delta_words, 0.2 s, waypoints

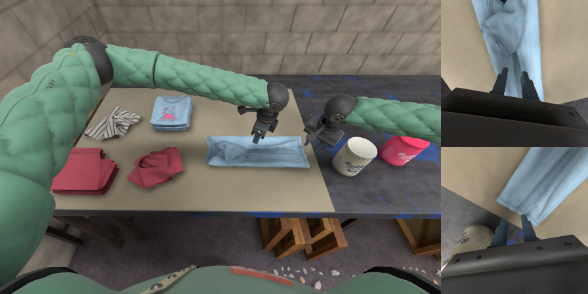R 352 588 465, 0 99 14, -76 -9 65, 28. L 141 568 491, -7 99 12, 43 -8 90, 28. Base. Head 0 52. Camera 1516, 0 79 62, 100 0 0

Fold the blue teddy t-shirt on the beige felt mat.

R down 1 tipaway 0 L right 2 away 2 cw 1 open 1 B500500500
